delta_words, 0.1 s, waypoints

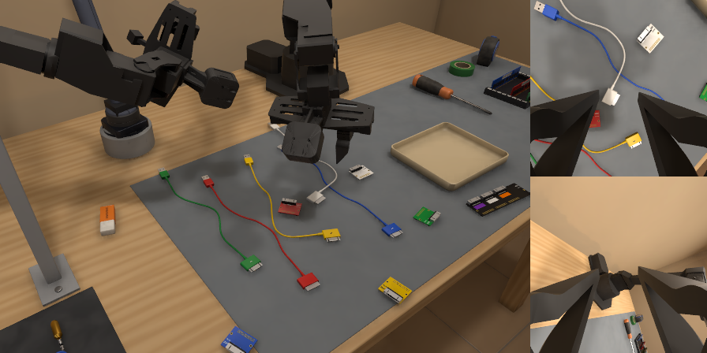R -134 259 709, 12 9 99, 41 -91 3, 39. L 93 414 594, 15 97 20, 94 -7 -35, 39. Camera 498, 0 61 79, 100 1 0

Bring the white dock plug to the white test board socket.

R right 28 up 6 near 14 tipaway 8 cw 13 tipright 1 L left 6 down 18 near 6 tipaway 3 cw 11 open 1
